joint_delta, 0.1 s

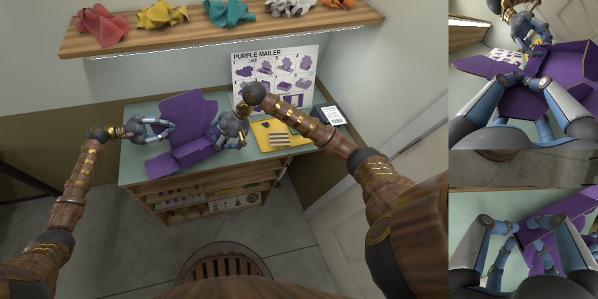R joints 50 50 -87 109 68 -86 5, 598 -61 922, -3 41 -91, 65 70 29, 40, tips 0 -25 172, 29 -6 174, 7 34 175, -32 -4 176. L joints 65 34 -75 83 117 -77 0, 666 147 981, 9 -99 -9, -99 -8 -6, 0, tips 0 7 178, 12 5 180, 7 -13 178, -4 -9 173. Torso joints 412. Base. Head -7 57. Camera 104 -9 1643, 54 -7 -84, -13 -99 0

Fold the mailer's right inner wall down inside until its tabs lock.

R496499501494497502507485t500501499i485517492m477483492r528514483 L481510503480514481492501t500473480i458493466m494541467r528509477 B500500500
